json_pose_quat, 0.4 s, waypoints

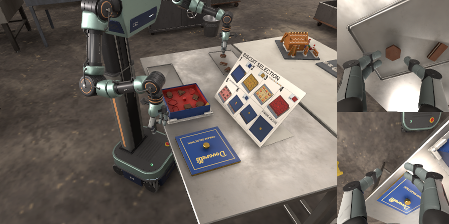R 401 -340 103, 0 0 -100, 0 100 0, 50, tips 0 -34 145, 12 33 146, -12 33 146. L 363 608 53, 0 0 -100, 31 -95 0, 49, tips 0 33 146, 12 -33 147, -12 -33 147. Base. Camera 840 -941 822, -41 64 -65, 86 51 -4
{"right": {"position": [0.401, -0.340, 0.103], "rotation": [0.001, 0.000, -1.000, 0.001], "gripper": 0.050, "thumb": [0.000, -0.034, 0.145], "index": [0.012, 0.033, 0.146], "middle": [-0.012, 0.033, 0.146]}, "left": {"position": [0.363, 0.608, 0.053], "rotation": [0.001, -0.988, -0.155, -0.002], "gripper": 0.049, "thumb": [0.000, 0.033, 0.146], "index": [0.012, -0.033, 0.147], "middle": [-0.012, -0.033, 0.147]}, "base": [0.000, 0.000, 0.000]}

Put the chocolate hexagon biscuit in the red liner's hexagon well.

{"right": {"gripper": 0.049}, "left": {"position": [0.364, 0.607, 0.021], "thumb": [0.000, 0.034, 0.146]}}
